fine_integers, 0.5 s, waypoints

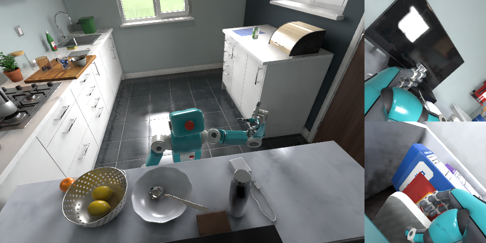R 277 -503 162, 97 3 24, 0 -99 12, 31, tips 10 10 82, 14 51 83, 3 51 83, -8 52 80, -19 52 72. L 288 226 624, 17 -95 26, -99 -17 0, 63, tips 10 8 81, 14 -69 82, 3 -70 83, -8 -70 80, -19 -69 68. Camera 858 -58 1129, -79 5 -62, 12 99 -7
27660,-50329,16180,18877,1431,24126,3131,1007,994,8231,1385,5117,8277,263,5112,8290,-822,5176,8041,-1854,5212,7188,28848,22609,62374,11243,-9418,14604,6340,995,759,8134,1392,-6943,8210,261,-6975,8270,-829,-7024,8021,-1856,-6866,6760

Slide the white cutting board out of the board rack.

31312,-50338,16158,18884,1429,24126,1416,1014,1842,8233,1383,4150,8279,265,4146,8292,-822,4207,8043,-1862,4142,7194,28819,22604,62378,11240,-9419,14605,6340,993,756,8135,1394,-6941,8211,261,-6972,8271,-831,-7024,8021,-1857,-6864,6761
